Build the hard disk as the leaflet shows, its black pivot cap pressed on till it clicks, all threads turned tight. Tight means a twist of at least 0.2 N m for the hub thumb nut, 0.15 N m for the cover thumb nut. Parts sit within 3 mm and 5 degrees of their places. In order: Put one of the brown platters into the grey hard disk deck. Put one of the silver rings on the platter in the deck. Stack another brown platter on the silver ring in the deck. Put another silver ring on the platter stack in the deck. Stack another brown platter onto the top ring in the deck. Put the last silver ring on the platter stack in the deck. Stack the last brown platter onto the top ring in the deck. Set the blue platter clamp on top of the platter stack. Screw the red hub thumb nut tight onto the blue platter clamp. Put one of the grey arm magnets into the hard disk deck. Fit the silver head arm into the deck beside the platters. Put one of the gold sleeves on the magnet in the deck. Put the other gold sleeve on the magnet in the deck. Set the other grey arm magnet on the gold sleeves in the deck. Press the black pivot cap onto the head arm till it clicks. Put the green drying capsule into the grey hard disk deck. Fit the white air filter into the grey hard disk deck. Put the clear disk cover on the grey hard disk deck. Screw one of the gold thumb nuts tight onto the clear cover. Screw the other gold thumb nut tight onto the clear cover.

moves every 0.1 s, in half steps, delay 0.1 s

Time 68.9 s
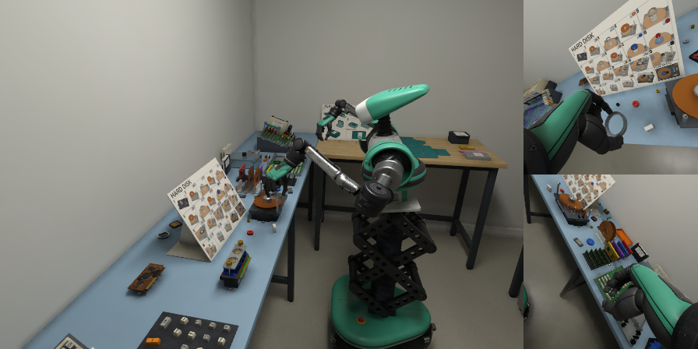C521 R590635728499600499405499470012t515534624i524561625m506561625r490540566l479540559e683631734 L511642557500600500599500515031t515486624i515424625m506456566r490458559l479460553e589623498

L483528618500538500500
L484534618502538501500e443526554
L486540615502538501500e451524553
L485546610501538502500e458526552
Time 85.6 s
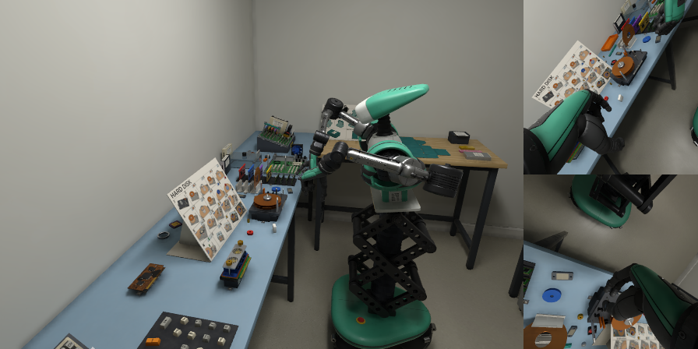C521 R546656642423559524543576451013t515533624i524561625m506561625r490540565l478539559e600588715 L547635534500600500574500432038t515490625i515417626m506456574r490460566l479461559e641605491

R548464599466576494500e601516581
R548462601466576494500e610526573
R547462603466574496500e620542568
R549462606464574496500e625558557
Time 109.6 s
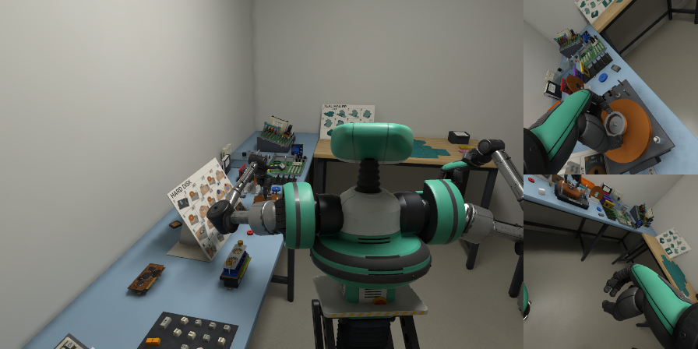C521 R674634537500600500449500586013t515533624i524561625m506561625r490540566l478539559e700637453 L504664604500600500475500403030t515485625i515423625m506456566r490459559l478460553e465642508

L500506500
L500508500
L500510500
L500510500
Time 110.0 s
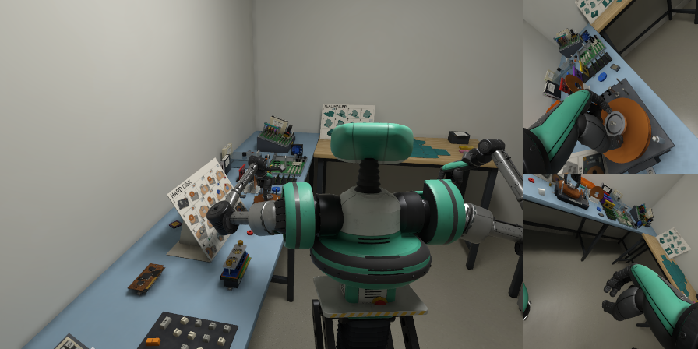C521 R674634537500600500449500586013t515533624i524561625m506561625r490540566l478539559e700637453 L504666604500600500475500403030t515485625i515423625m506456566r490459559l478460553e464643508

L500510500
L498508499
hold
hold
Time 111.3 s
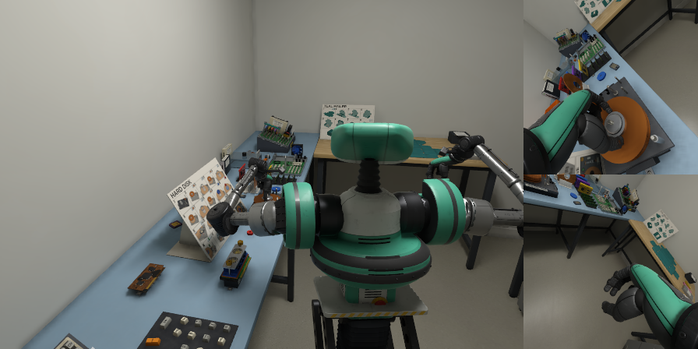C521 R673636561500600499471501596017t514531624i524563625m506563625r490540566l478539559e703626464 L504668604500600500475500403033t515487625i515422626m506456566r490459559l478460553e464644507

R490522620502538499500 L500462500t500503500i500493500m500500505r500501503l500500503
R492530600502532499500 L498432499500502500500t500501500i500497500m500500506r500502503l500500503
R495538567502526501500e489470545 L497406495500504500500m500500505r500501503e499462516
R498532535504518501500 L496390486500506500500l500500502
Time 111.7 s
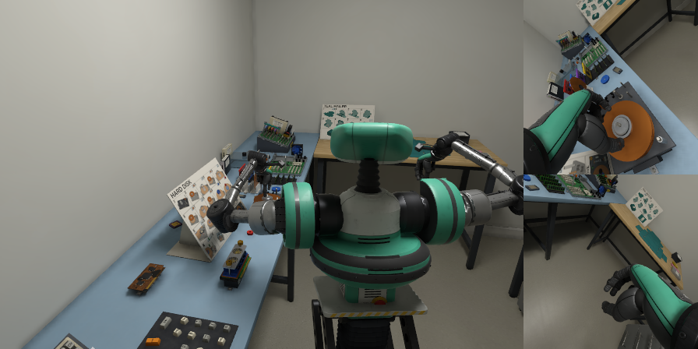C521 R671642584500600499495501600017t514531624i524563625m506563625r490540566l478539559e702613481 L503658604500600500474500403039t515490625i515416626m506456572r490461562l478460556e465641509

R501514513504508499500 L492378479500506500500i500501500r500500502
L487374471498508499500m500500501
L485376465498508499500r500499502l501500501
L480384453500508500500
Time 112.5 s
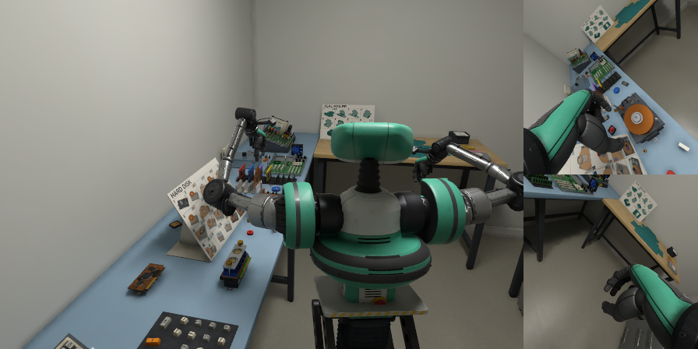C521 R671645587500600500501500600017t514531624i524563625m506563625r490540566l478539559e701611484 L496610585500600500464500407038t515490625i515417626m506457574r490460566l479460559e463623512

L451470390498508499500e442478406
L449496387498506499500
L452520392498506499500
L457538402498506499500
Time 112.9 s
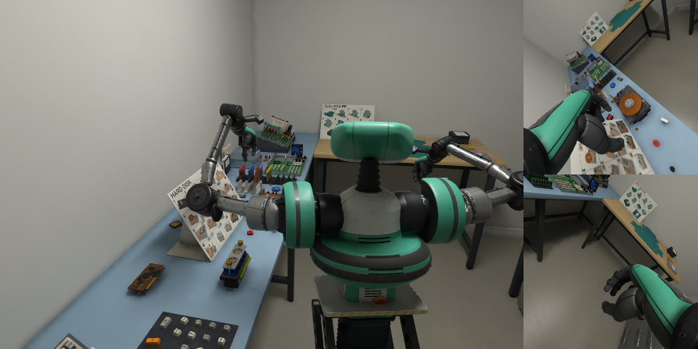C521 R671645587500600500501500600017t514531624i524563625m506563625r490540566l478539559e701611484 L485605562500600501459500409038t515490625i515417626m506457574r490460566l478461559e452619494

L466546417498506499500e478440317
L471552427498506499500e505432331
L472566431498506499500e524448351
L473586436499506498500e535468366
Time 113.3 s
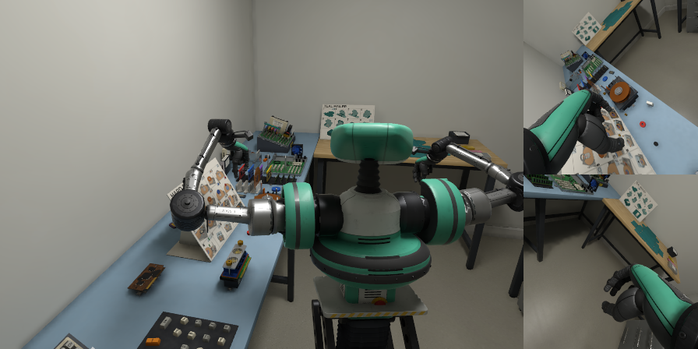C521 R671645587500600500501500600017t514531624i524563625m506563625r490540566l478539559e701612484 L478615545499600500455499411038t515490625i515417626m506457574r490460566l478461559e447609458

L476596445501506498500
L483582464501504498500
L492556483498504499500
L497526495
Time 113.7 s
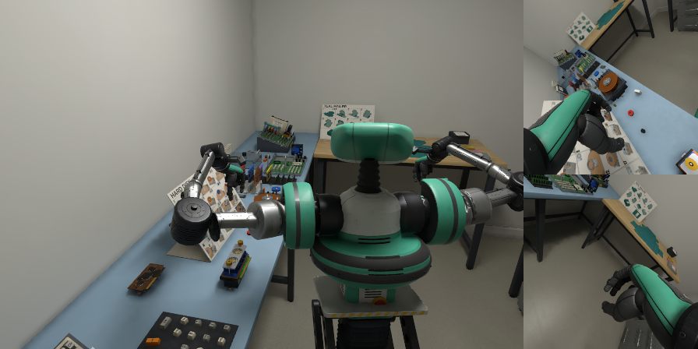C521 R671645586500600500501500600017t514531624i524563625m506563625r490540566l478539559e701611484 L474633535500600500452500412038t515490625i515417626m506457574r490460566l478461559e454605435

hold
hold
hold
hold
hold
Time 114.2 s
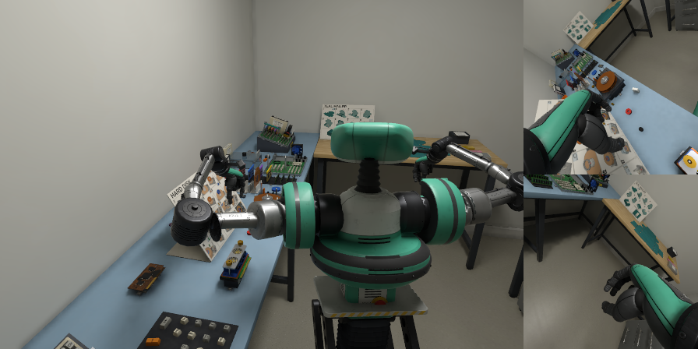C521 R671645587500600500501500600017t514531624i524563625m506563625r490540566l478539559e701611484 L474635535500600499451499413038t515490625i515417626m506457574r490460566l478461559e454605434

B503497507
B509492519
L501500502 B516485534
B523479548
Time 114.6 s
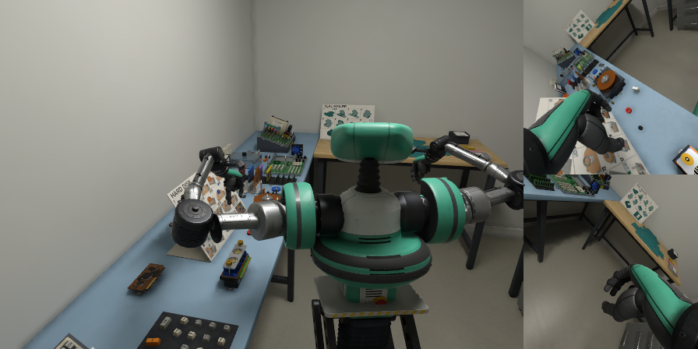C521 R669644590500600501498499600017t514531624i524563625m506563625r490540566l478539559e702611488 L473635533500600499453499412038t515490625i515417626m506457574r490460566l478461559e456605433

B528475559
B532472567
B535470572
B536470574
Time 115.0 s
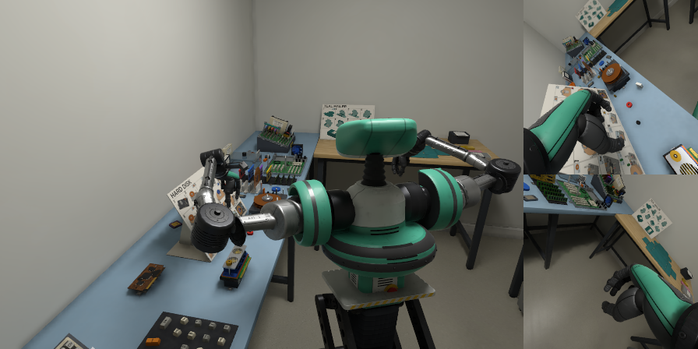C521 R655645616500600500482500598017t514531624i524563625m506563625r490540566l478539559e704611521 L471635528500600499469499405038t515490625i515417626m506457574r490460566l478461559e471605425

B535471572
B532472567
B528475559
B522480548
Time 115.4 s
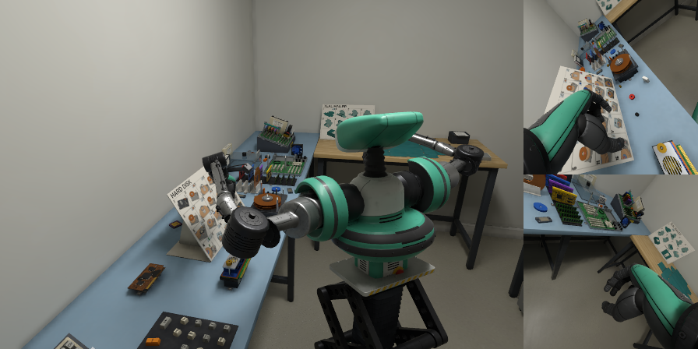C521 R630645646500600500461500592017t514531624i524563625m506563625r490540566l478539559e698611562 L469635520500600499489499401038t515490625i515417626m506457574r490460566l478461559e491605420

B516486535
B509491521
B504495510
B502493511
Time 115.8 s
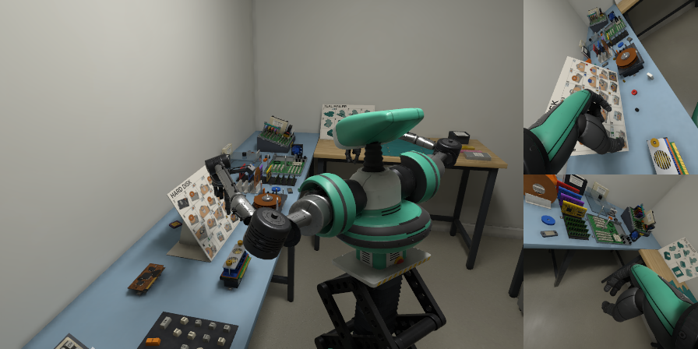C521 R615645658500600500451500587017t514531624i524563625m506563625r490540566l478539559e692611583 L469635516500600499501499400038t515490625i515417626m506457574r490460566l478461559e502605418

B504486523
B507477539
B509469551
B512463561
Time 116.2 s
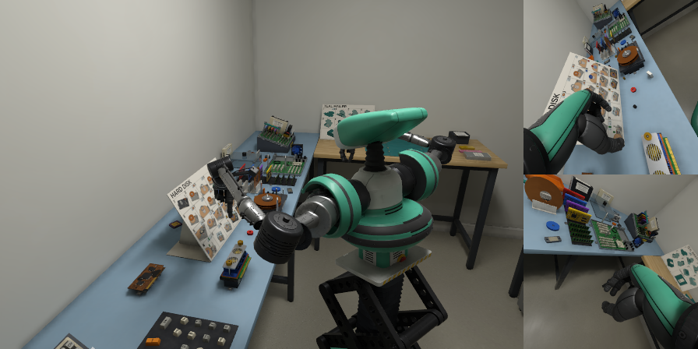C521 R607644662500600501446499584017t514531624i524563625m506563625r490540566l478539559e690611594 L472635510501600500507500400038t515490625i515417626m506457574r490460566l478461559e511605416

B514459568
B514457573
R498500501 B514456574
B514458572
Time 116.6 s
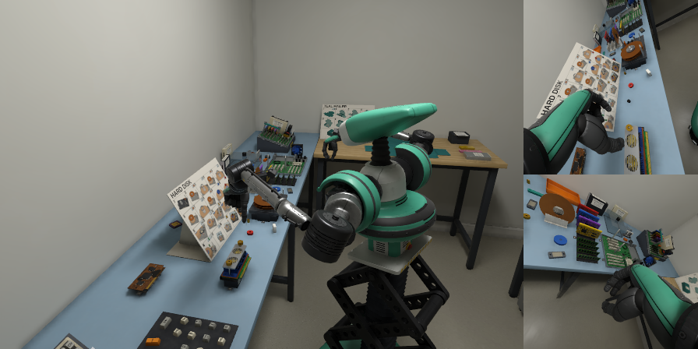C521 R586645676500600500430500572017t514531624i524563625m506563625r490540566l478539559e680611624 L483635500500600499527499404038t515490625i515417626m506457574r490460566l478461559e540605415

B513461566
B511466558
B509472547
B506480535
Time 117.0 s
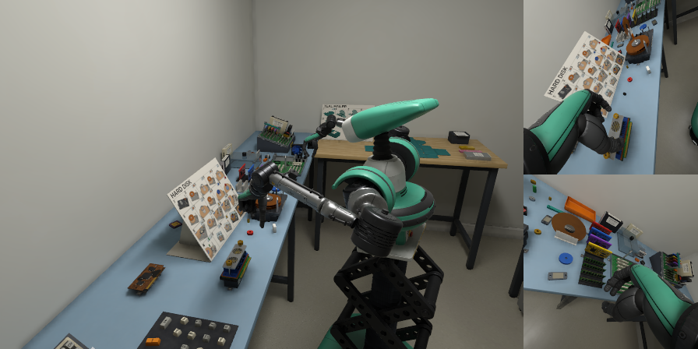C521 R562645684500600500417500556017t514531624i524563625m506563625r490540566l478539559e664611652 L496635491500600499545499411038t515490625i515417626m506457574r490460566l478461559e568605419

B503488520
B500494509
B498493511
B496486525
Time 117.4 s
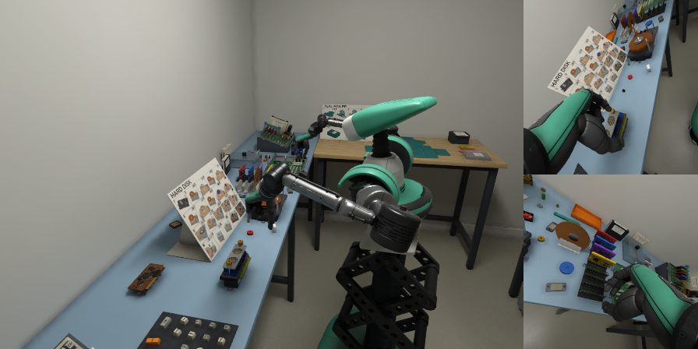C521 R552645686500600500413500550017t514531624i524563625m506563625r490540566l478539559e657611661 L500635488501600499552499414038t515490625i515417626m506457574r490460566l478461559e578605422

B494476540
L506496508499500502500 B492467552
B491460562
B491456569
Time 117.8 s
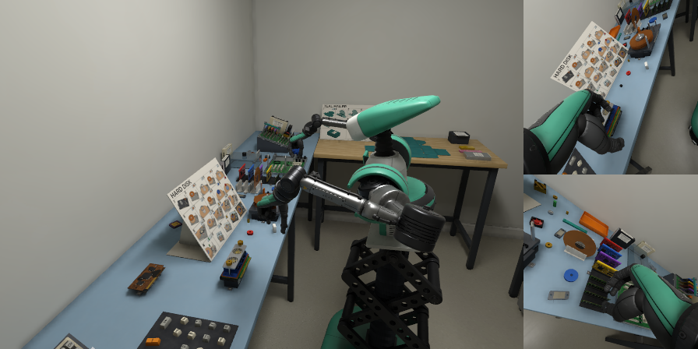C521 R543645684500600501409500541017t514531624i524563625m506563625r490540566l478539559e650611671 L512636482501600500561499420038t515490625i515417626m506457574r490460566l478461559e597605425

B491455573
L496500499 B491455574
B491457571
B491461564
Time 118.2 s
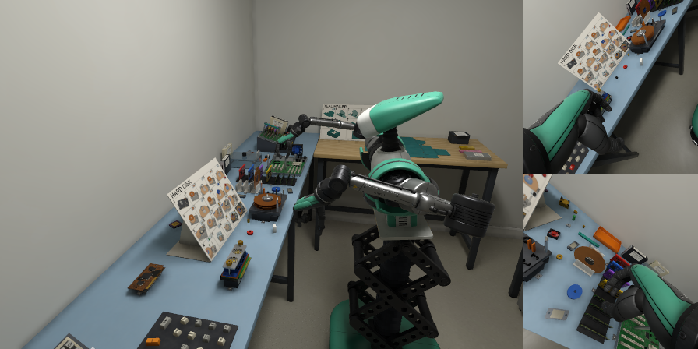C521 R526645680500600500402500520017t514531624i524563625m506563625r490540566l478539559e632611689 L539635476500600500576500435038t515490625i515417626m506457574r490460566l478461559e634605438

B492466555
B494473544
B496482530
B498492514
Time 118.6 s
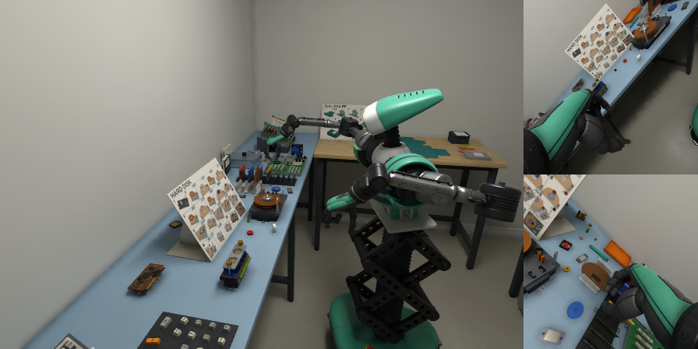C521 R513645674500600500400500503017t514531624i524563625m506563625r490540566l478539559e616611701 L560635475500600499586500449038t515490625i515417626m506457574r490460566l478461559e660605453

hold
hold
hold
hold
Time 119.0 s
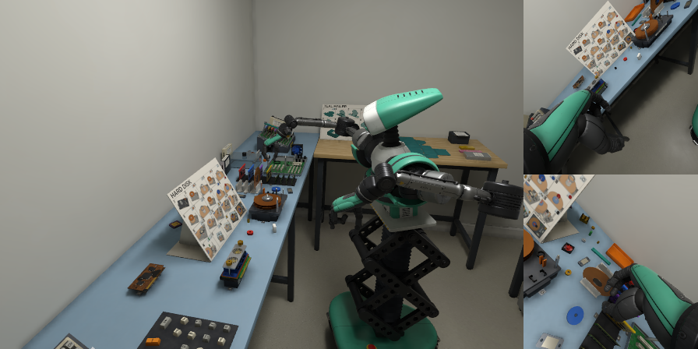C521 R510645672500600500400500501017t514531624i524563625m506563625r490540566l478539559e613611702 L562635475500600500587500451038t515490625i515417626m506457574r490460566l478461559e663605456

hold
hold
hold
hold
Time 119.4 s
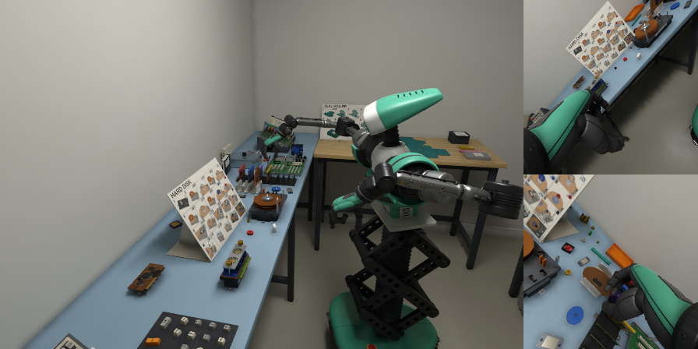C521 R510645673500600500400500501017t514531624i524563625m506563625r490540566l478539559e613611702 L562635475500600500587499451038t515490625i515417626m506457574r490460566l478461559e663605456

R480498496500506500500
R456498494500514500500
R432498491500520500500
R420498487500524500500
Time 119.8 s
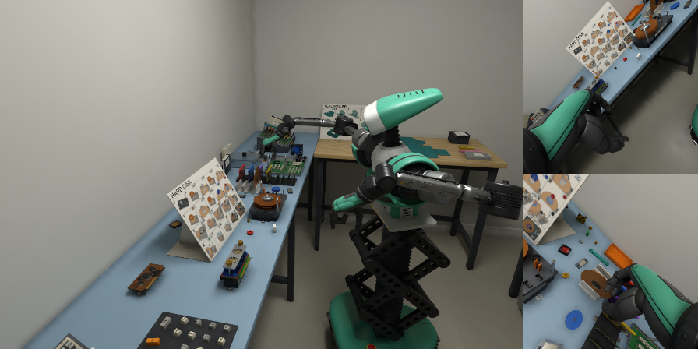C521 R506645672500600500400500506017t514531624i524563625m506563625r490540566l478539559e609609701 L562635475500600500587500451038t515490625i515417626m506457574r490460566l478461559e663605456

R434512489500524500500
R460526495500520500500
R484526499
R496516501501504502500
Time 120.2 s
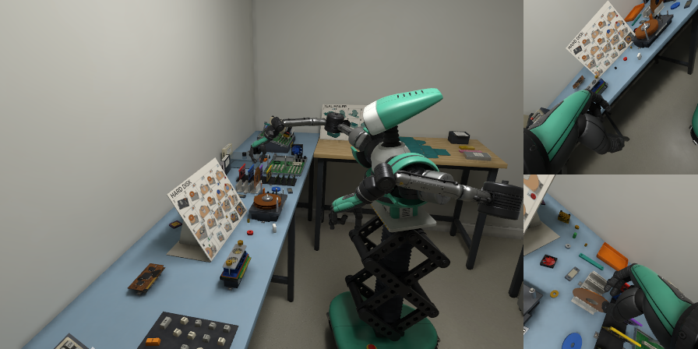C521 R493647670501600500402501522017t514531624i524563625m506563625r490540566l478539559e597604695 L562635475500600500587499451038t515490625i515417626m506457574r490460566l478461559e663605456

R500506500
hold
hold
hold
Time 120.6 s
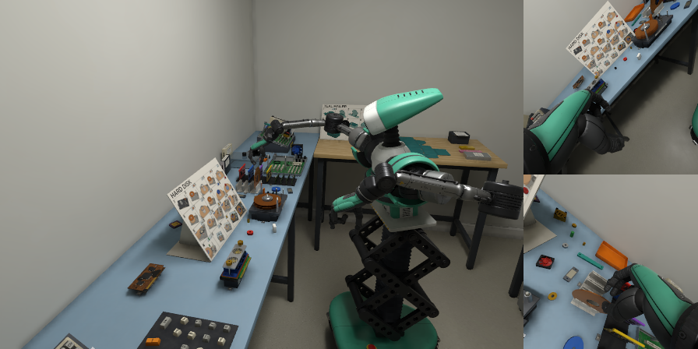C521 R492650670500600500403500524017t514531624i524563625m506563625r490540566l478539559e596604695 L562635475500600500587500451038t515490625i515417626m506457574r490460566l478461559e663605456

hold
R502500501
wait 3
R496516505e497494497
R493534510e498502499
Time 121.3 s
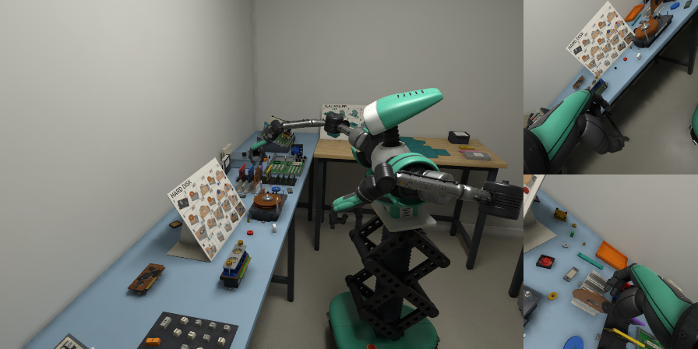C521 R492650670500600500403500524017t514531624i524563625m506563625r490540566l478539559e596605695 L562635475500600500587500451038t515490625i515417626m506457574r490460566l478461559e663605456

R495536509498500499500
R498530506
R499518502
hold
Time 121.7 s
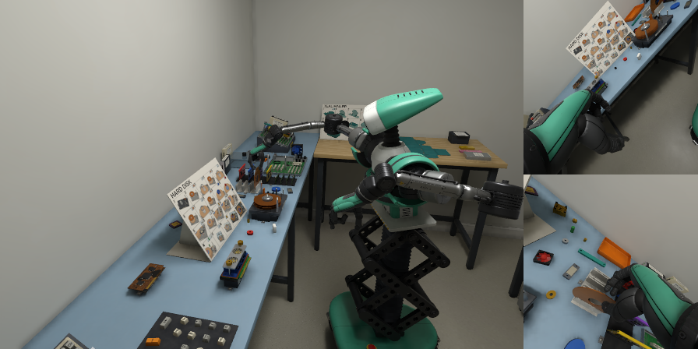C521 R491657672500600499403500524017t514531624i524563625m506563625r490540566l478539559e596606695 L562635475500600500587499451038t515490625i515417626m506457574r490460566l478461559e663605456

hold
hold
Rt501505500i500496500m500495500
hold
Rt500505500m500495500
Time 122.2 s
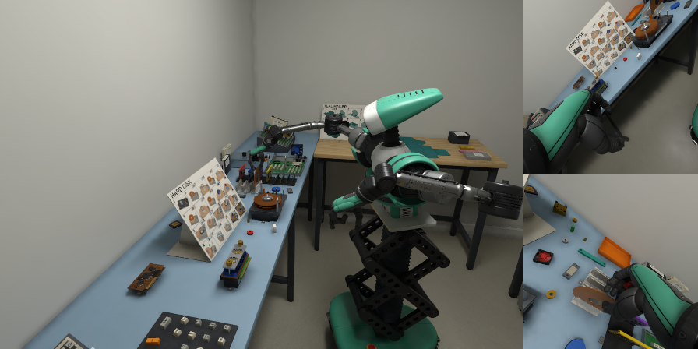C521 R491657672500600499403500524013t515533624i524561625m506560625r490540566l478539559e596606695 L562635475500600500587500451038t515490625i515417626m506457574r490460566l478461559e663605456

Rt500504500i499496500m500495500
Rt500504500i500496500m500495500
Rt500504500m500495500
Rt500504500i500496500m500496500
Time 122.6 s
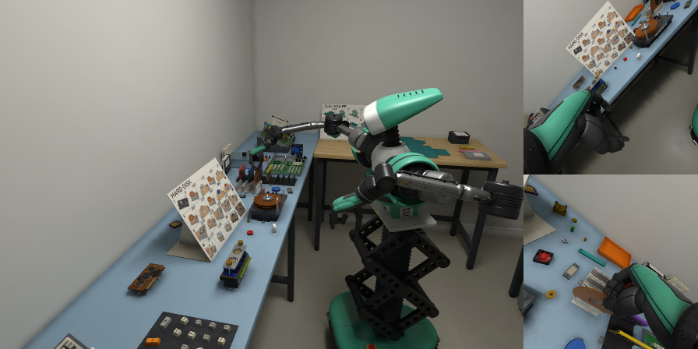C521 R491657672500600499403500524002t515538624i524556625m506554625r490540566l478539559e596606695 L562635475500600500587500451038t515490625i515417626m506457574r490460566l478461559e663605456

Rt500499500i500496501m500499500
Ri500496500
Rt501510497i499497499m499495498
Rt503528489i497491495m499487493r500500498l501500498
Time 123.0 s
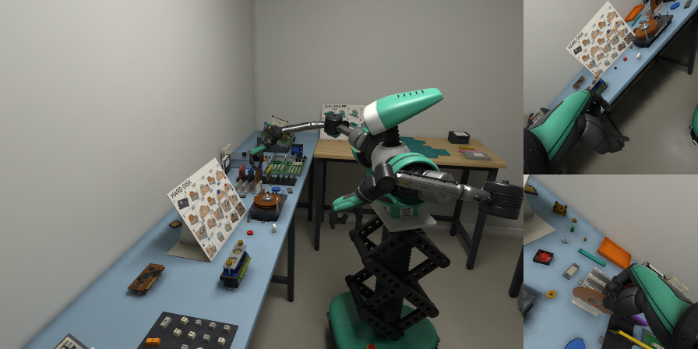C521 R491657672500600499403500524000t515537625i524552626m507553626r490540566l478539559e596606695 L562635475500600500587500451038t515490625i515417626m506457574r490460566l478461559e663605456

Rt505541478i495484491m498481488r500500497
R500490500t506542474i495481489m497478486l501501497
R500474500i494481490r500500497
R500450500i492482491r500500497l501500498
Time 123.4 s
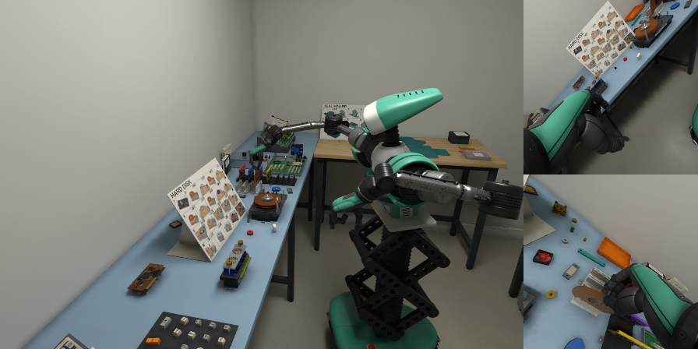C521 R491656672500600499403500524000t515542624i526552625m507552625r490540563l479540557e596606695 L562635475500600500587499451038t515490625i515417626m506457574r490460566l478461559e663605456

R500426500t506541475i494481490m497478486r500500497l500500498
R503424488511488497500r500500497l500500498
R511444468530468490500e486468483
R514468452546452486500r500501497l500501498e481464478
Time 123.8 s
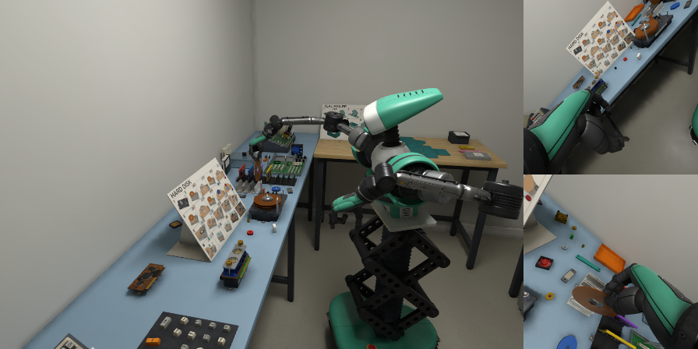C521 R492642670501600505402501518000t515542624i524553625m507552626r490540560l479540554e595603694 L562635475500600500587500451038t515490625i515417626m506457574r490460566l478461559e663605456

R517486442551444483500
R522498440553440482500
R524502440553440484500m497477485r499501498l500501498
R524508440553440484500
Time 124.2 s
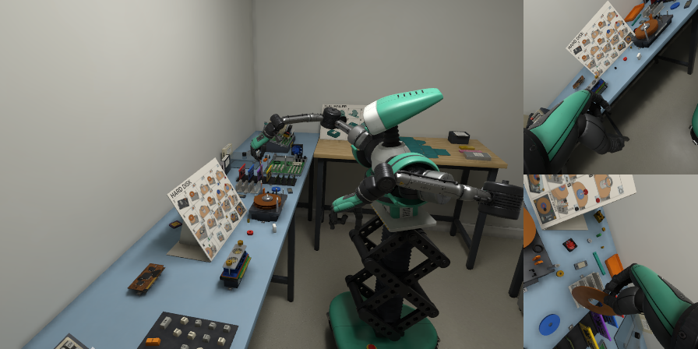C521 R496639659503590543403514478000t515542624i524553625m507552626r491541557l479541553e591596689 L562635475500600500587499451038t515490625i515417626m506457574r490460566l478461559e663605456

R525510441553440484500e481474474
R525512441553440484500r500502499
R527512441551440483500
R527514443550440485500
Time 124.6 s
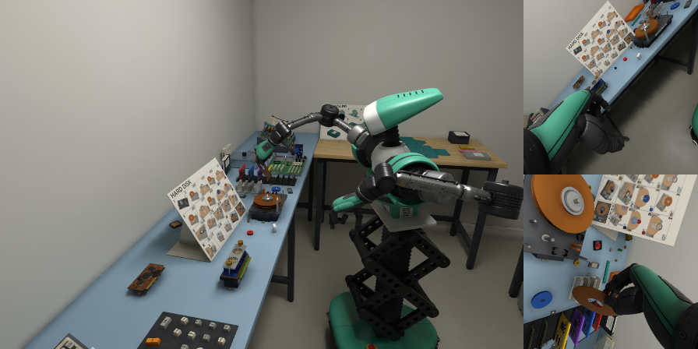C521 R500641648485567573424539449000t515542624i524553625m506552626r490542556l478542551e586592684 L562635475500600500587499451038t515490625i515417626m506457574r490460566l478461559e663605456

R528514446552440486500
R530516448552440486500e485480473
R530518448552440486500e487476471
R528518448551440488500e487478471
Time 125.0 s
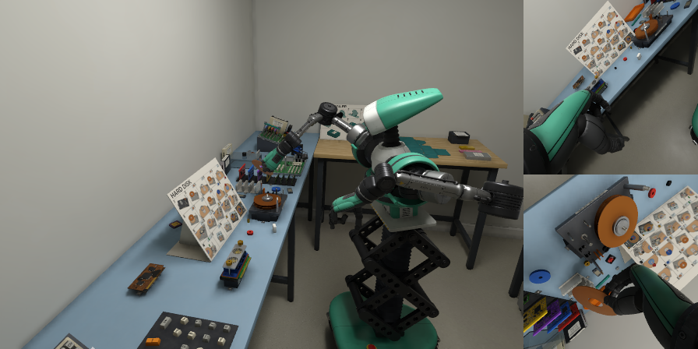C521 R505643637456539581455568442000t515542624i524553625m506552626r490543556l478542551e583588678 L562635475500600500587499451038t515490625i515417626m506457574r490460566l478461559e663605456

R527518450553440488500
R528520452553440490500
R530522454553440490500e484506485
R528520454553440490500
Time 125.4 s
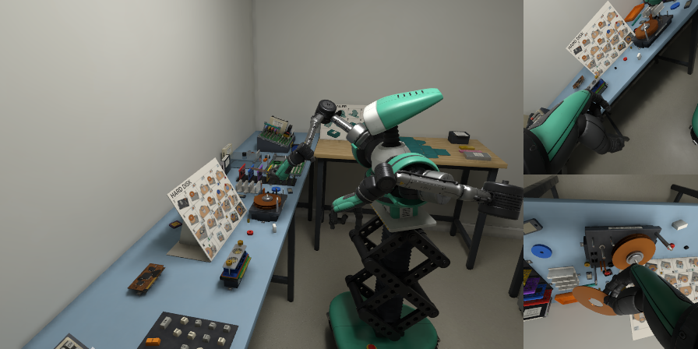C521 R510647625424514564484591461000t515542624i524553625m506552626r490543556l478542551e580584672 L562635475500600500587500451038t515490625i515417626m506457574r490460566l478461559e663605456

R525520455552440492500e485506485
R528524448545446494500e479512479
R535532431535460495500e465510456
R532536426521476498500e457506433
